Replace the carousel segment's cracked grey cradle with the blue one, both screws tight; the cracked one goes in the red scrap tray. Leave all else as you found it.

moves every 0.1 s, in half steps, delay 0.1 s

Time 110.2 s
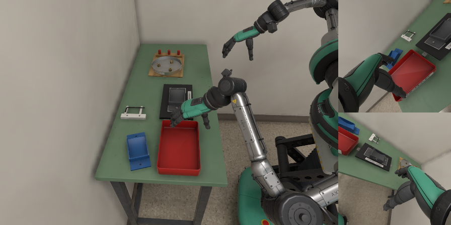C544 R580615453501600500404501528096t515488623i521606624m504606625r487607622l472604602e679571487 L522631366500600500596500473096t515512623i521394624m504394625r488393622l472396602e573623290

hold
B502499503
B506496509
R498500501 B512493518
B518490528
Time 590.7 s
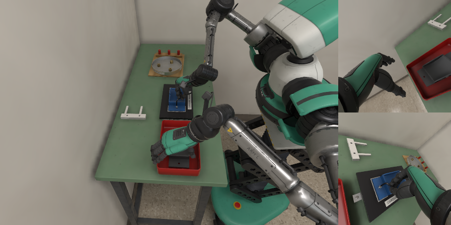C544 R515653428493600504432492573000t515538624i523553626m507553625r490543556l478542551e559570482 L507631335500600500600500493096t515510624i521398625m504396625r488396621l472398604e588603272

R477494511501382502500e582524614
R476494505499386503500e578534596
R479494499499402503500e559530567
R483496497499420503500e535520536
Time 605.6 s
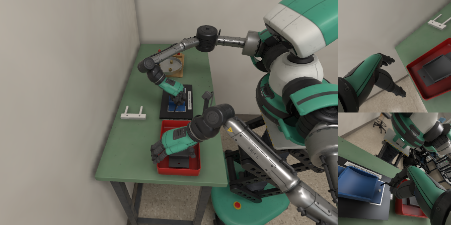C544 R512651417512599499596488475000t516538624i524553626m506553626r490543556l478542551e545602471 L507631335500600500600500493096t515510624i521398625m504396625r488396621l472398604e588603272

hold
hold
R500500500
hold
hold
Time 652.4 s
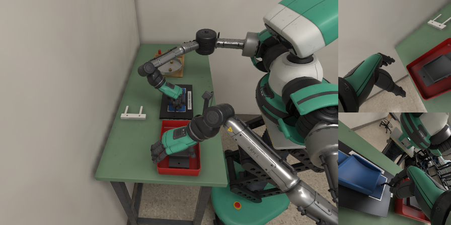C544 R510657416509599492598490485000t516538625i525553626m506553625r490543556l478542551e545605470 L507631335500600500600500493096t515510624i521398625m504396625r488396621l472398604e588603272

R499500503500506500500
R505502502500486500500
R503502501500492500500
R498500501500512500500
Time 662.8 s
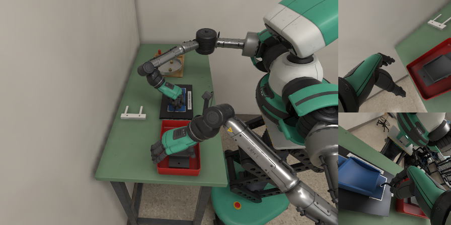C544 R509656416509599495597490480000t515538624i523553626m506554625r490543556l478542551e545604469 L507631335500600500600500493096t515510624i521398625m504396625r488396621l472398604e588604272

R500500500500508500500
R502502499500496500500
R504502500500482500500
R500500500500498500500
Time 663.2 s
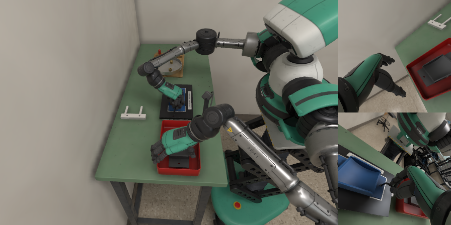C544 R510656416509599495598490481000t515538624i523553626m506554625r490543556l478542551e545605469 L507631335500600500600500493096t515510624i521398625m504396625r488396621l472398604e588604272

R496500500500518500500
R499500503500506500500
R505502502500486500500e497492490
R502500499500494500500
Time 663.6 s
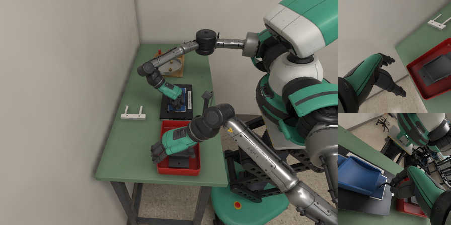C544 R509657416509599494597490479000t515538624i523553626m506554625r490543556l478542551e545605469 L507631335500600500600500493096t515510624i521398625m504396625r488396621l472398604e588604272

R498500501500512500500
R495500503500522500500
R495498504500524500500
R497498504500516500500
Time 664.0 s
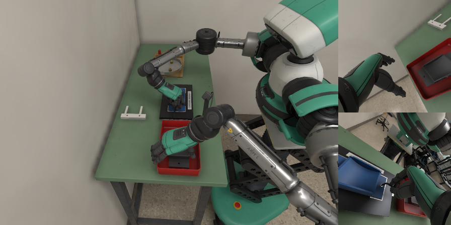C544 R509657416509599494596490475000t515538624i523553626m506554625r490543556l478542551e545605470 L507631335500600500600500493096t515510624i521398625m504396625r488396621l472398604e588604272

R498498501500506500500
hold
hold
hold
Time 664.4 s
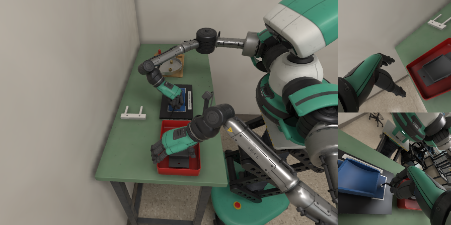C544 R509657416508599494594490468000t515538624i523553626m506554625r490543556l478542551e546605472 L507631335500600500600500493096t515510624i521398625m504396625r488396621l472398604e588604272

R496500502500520500500
R493500503500542500500
R489498510502566499500e521498561
R486498513501582497500e531494578
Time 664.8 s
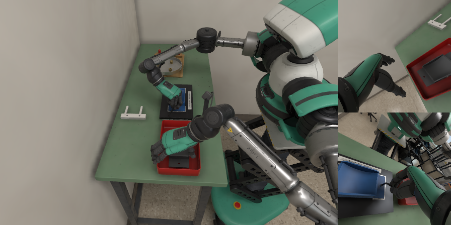C544 R508657416507599493588490454000t515538624i523553626m506554625r490543556l478542551e547606476 L507631335500600500600500493096t515510624i521398625m504396625r488396621l472398604e588604272

R486498518501592497500e544494590
R488498521501594497500e554494594
R493498521499594498500e561490590
R495498522499594498500e567484583
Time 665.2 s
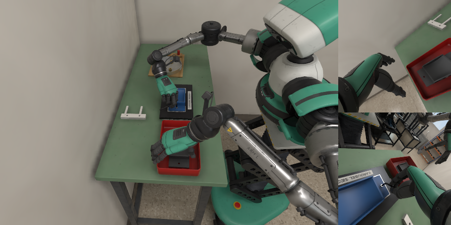C544 R505657420504600491543491410000t514538624i523553626m506554625r490543556l478542551e555604494 L507631335500600500600500493096t515510624i521398625m504396625r488396621l472398604e588604272

R501498524498592496500e568476572
R504498522499592498500
R507498519499584498500
R510498515499574498500e542456526
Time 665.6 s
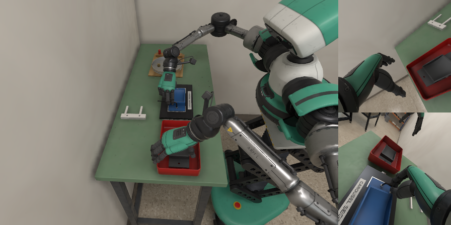C544 R504657425498600491467491406000t515538624i523553626m506554625r490543556l478542551e572598511 L507631335500600500600500493096t515510624i521398625m504396625r488396621l472398604e588603272

R509500514499568498500e532448516
R512500510497564499500e525448506
R513498509497562499500
R515500508499564498500
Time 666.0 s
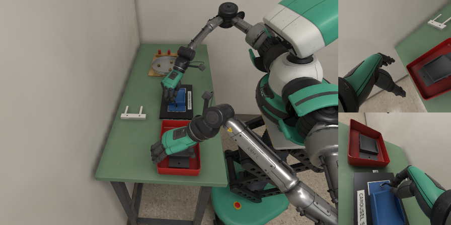C544 R506657428495600491430490429000t515538624i523553626m506554625r490543556l478542551e577589513 L506631335500600500600500493096t515510624i521398625m504396625r488396621l472398604e588604272

R517502507501572497500
R517500507501580497500
R520500504500588500500e459486466
R521500501500592500500
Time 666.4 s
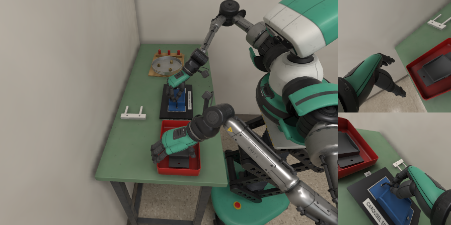C544 R509657430492600494404491474000t515538624i523553626m506553625r490543556l478542551e576588512 L507631335500600500600500493096t515510624i521398625m504396625r488396621l472398604e588603272

R521498497502594499500
R521498492503594496500
R522500490503594496500e423492402
R520500486503594496500e432498397
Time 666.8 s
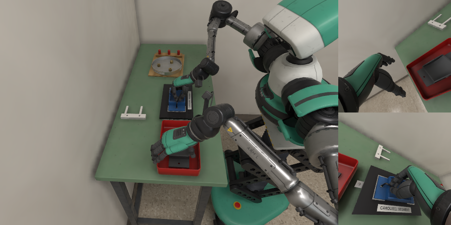C544 R513657429490599500409491540000t515538624i523553626m506554625r490543556l478542551e562585498 L507631335500600500600500493096t515510624i521398625m504396625r488396621l472398604e588604272

R518500482503594496500e445492396
R515502480503592496500e462474394 Le500498500
R511500481501576497500e480462408
R506500486501554497500e492468433
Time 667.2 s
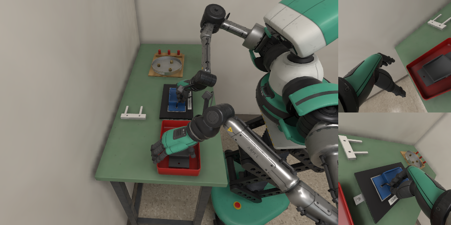C544 R517657426493599507455491589000t514538624i523553626m506554625r490543556l478542551e551582477 L507631335500600500600500493096t515510624i521398625m504396625r488396621l472398604e588603272

R503498492501530497500e497484466
hold
hold
hold
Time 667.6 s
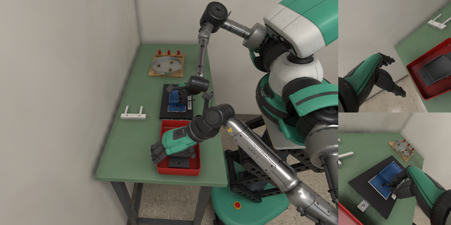C544 R517657425495599509479490597000t514538624i523553626m506554625r490543556l478542551e550578469 L507631335500600500600500493096t515510624i521398625m504396625r488396621l472398604e588603272

Re501494493
R501498497e505484491
R502494499e506482488
R500492500e507482497
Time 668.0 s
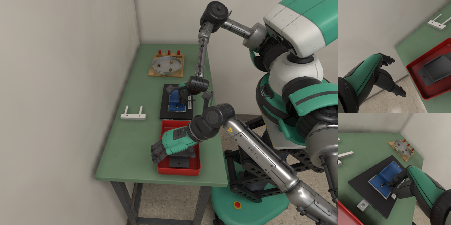C544 R517657425495599509479490597000t514538624i523553626m506554625r490543556l478542551e550576467 L507631335500600500600500493096t515510624i521398625m504396625r488396621l472398604e588603272

R500488500e506486499
R501488502500496500500
R500490504500478500500
R498492510500454500500
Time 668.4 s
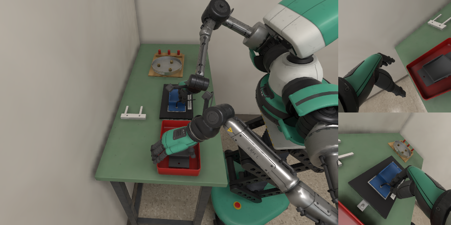C544 R517655425495599509478490597000t515538624i523553626m506554625r490543556l478542551e552574467 L507631335500600500600500493096t515510624i521398625m504396625r488396621l472398604e588604272

R494492519500424500500
R487492524499398503500
R485494523499386503500
R482494518501384502500e575508622
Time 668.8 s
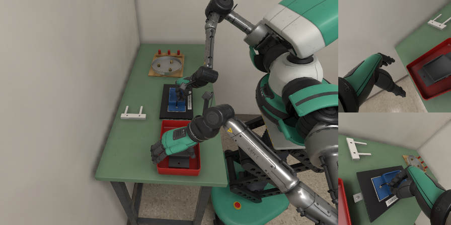C544 R515653428492600505432491573000t515538624i523553626m506554625r490543556l478542551e558571481 L507631335500600500600500493096t515510624i521398625m504396625r488396621l472398604e588604272

R478494510501384502500e581530621
R478492504499386503500e580544606
R479496502499402503500e565534575
R481498498498420501500e539512534
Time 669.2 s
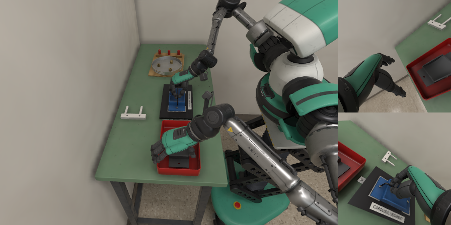C544 R511653430491600498400491496000t515538624i523553626m506554625r490543556l478542551e574576505 L507631335500600500600500493096t515510624i521398625m504396625r488396621l472398604e588603272

R484498494498428501500e521496512
R486496494498434501500e509496505
R486496494498440501500e495526509
R488498493498444501500e488556517
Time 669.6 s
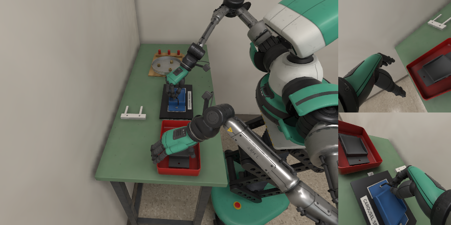C544 R508652429494600493418491444000t515538624i523553626m506554625r490543556l478542551e579576509 L507631335500600500600500493096t515510624i521398625m504396625r488396621l472398604e588603272

R488500494498444501500e485574519
R489498492498436501500e472586507 Le500498500
R493498486500424500500e461590492
R494500483500414500500e445574469
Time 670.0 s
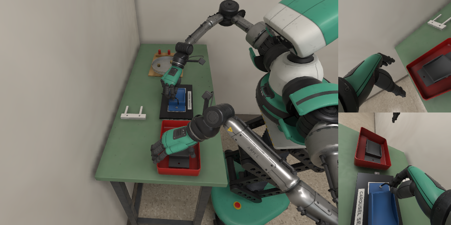C544 R506652427498600491450491414000t515538624i523553626m506554625r490543556l478542551e575591512 L507631335500600500600500493096t515510624i521398625m504396625r488396621l472398604e588603272

R497500479498402501500e431548445
R502500472498390501500e418528418
R508500471500384500500e418518400
R514500473501384502500e424508388
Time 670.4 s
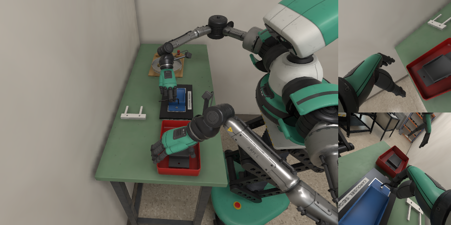C544 R506652422505599491519490402000t515538624i523553626m506554625r490543556l478542551e561602501 L507631335500600500600500493096t515510624i521398625m504396625r488396621l472398604e588603272

R520502477501384502500e438500386
R524500480501386502500e453488389
R520498486503408501500e471486412
R514500493505438502500e484490443
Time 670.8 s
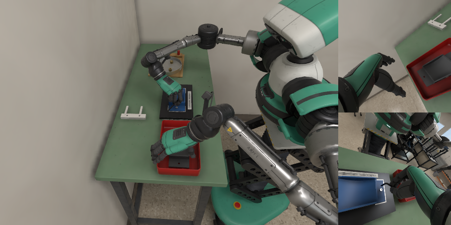C544 R510652417510599495586489450000t515538624i523553626m506554625r490543556l478542551e548603478 L506631335500600500600500493096t515510624i521398625m504396625r488396621l472398604e588603272

R508500498504468503500
hold
R499498503503498501500
hold
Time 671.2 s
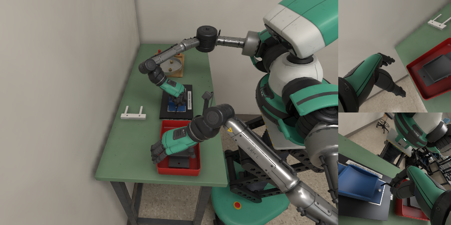C544 R512652417510599499597490477000t515538624i523553626m506554625r490543556l478542551e545602471 L507631335500600500600500493096t515510624i521398625m504396625r488396621l472398604e588603272

R500500500
hold
hold
R493510499496502500500
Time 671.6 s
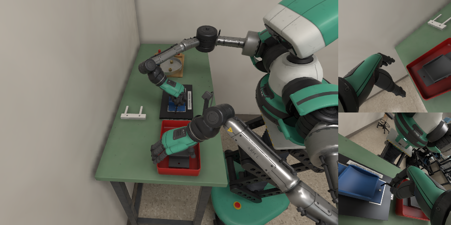C544 R512652417510599501597490478000t515538624i523553626m506554625r490543556l478542551e545602470 L507631335500600500600500493096t515510624i521398625m504396625r488396621l472398604e588603272

R486520498493502499500
R486518498493502499500
R492508497496502500500
R497502499
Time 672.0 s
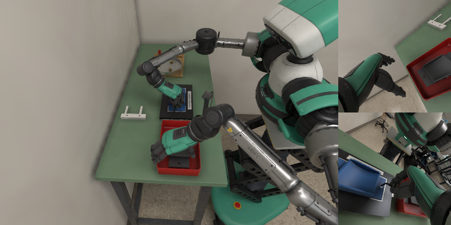C544 R509655416511599496597489476000t515538624i523553626m506554625r490543556l478542551e545604469 L506631335500600500600500493096t515510624i521398625m504396625r488396621l472398604e588603272

hold
hold
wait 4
R502500499t502515495i499491497
R501502497
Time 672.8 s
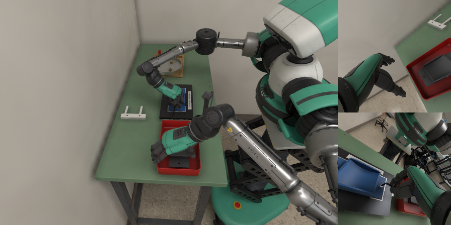C544 R509656416511599496597489476000t515538624i523553626m506554625r490543556l478542551e545604469 L507631335500600500600500493096t515510624i521398625m504396625r488396621l472398604e588603272

R501504497
R502502499500498500500
R502500499500494500500
R502500499500492500500
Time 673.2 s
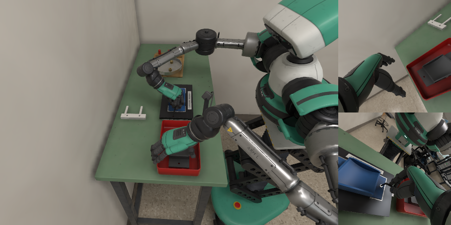C544 R509656416511599496597489477000t515538624i524552626m506554625r490543556l478542551e545605469 L507631335500600500600500493096t515510624i521398625m504396625r488396621l472398604e588603272

R500502500500500500500
R500502500500508500500
R502500499500496500500
R504500500500484500500
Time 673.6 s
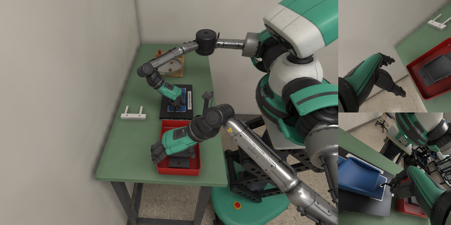C544 R509657416511599496597489477000t515538624i524552626m506554625r490543556l478542551e545605468 L507631335500600500600500493096t515510624i521398625m504396625r488396621l472398604e588603272

R500500500500498500500
R496500502500518500500
R499500503500506500500e502494504
R503502501500486500500
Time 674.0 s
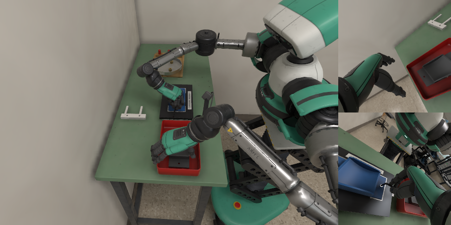C544 R509657416511599496596489476000t515538624i524552626m506554625r490543556l478542551e545605468 L507631335500600500600500493096t515510624i521398625m504396625r488396621l472398604e588603272

R502500499500492500500
R498500501500512500500
R495498504500524500500
R495498504500526500500
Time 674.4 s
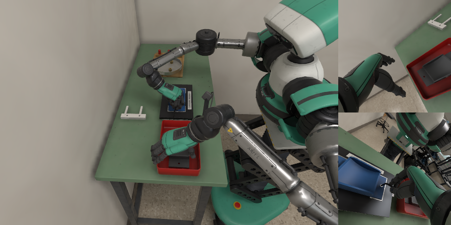C544 R509657416511599496596489476000t515538624i524553626m506554625r490543556l478542551e545605468 L507631335500600500600500493096t515510624i521398625m504396625r488396621l472398604e588603272

R496500502500516500500
hold
R500500500
hold
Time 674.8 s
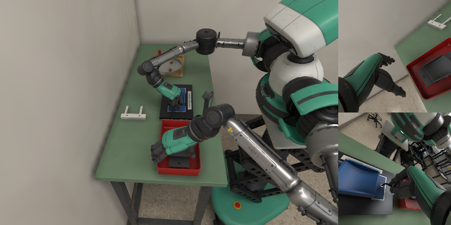C544 R509657416510599495594489467000t515538624i524553626m506554625r490543556l478542551e545605471 L507631335500600500600500493096t515510624i521398625m504396625r488396621l472398604e588603272

hold
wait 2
R496500502500520500500
R491500504500542500500e510498539
R487498511500564500500e521496566
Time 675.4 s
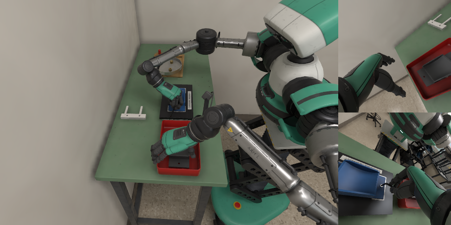C544 R508657416510599494592489461000t515538624i524552626m506554625r490543556l478542551e546606472 L507631335500600500600500493096t515510624i521398625m504396625r488396621l472398604e588603272

R485498516501582497500e534498584
R486498518501592497500e546498595
R490498520499594498500e556494597
R493498521499594498500e562490592
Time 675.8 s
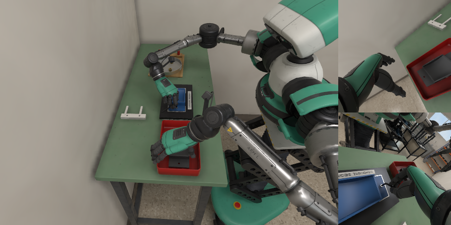C544 R505657418506599491557489418000t515538624i524553626m506554625r490543556l478542551e552605488 L506631335500600500600500493096t515510624i521398625m504396625r488396621l472398604e588603272

R496498524499594498500t503516494i498491496e567484583
R501498524499594498500e569480573
R504498522499592498500e567468561
R509498518499582498500e557460544
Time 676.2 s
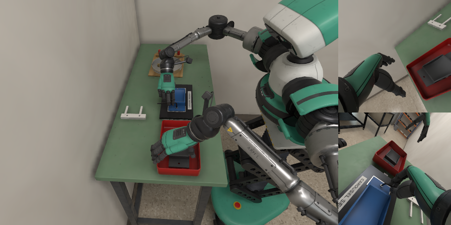C544 R504657423501599490491490401000t515538624i525552626m506554625r490543556l478542551e566601506 L507631335500600500600500493096t515510624i521398625m504396625r488396621l472398604e588603272

R510498515497572499500e544450527
R511500513497566499500
R512500510499562498500e521452503
R512498507500558500500e516460501
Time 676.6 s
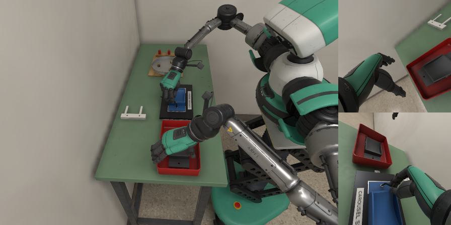C544 R505657427496599490439489422000t515538624i525552626m506554625r490543556l478542551e576592513 L507631335500600500600500493096t515510624i521398625m504396625r488396621l472398604e588603272

R514500506500558500500
R517500507502568499500
R519500506502578499500
R520500504500584500500
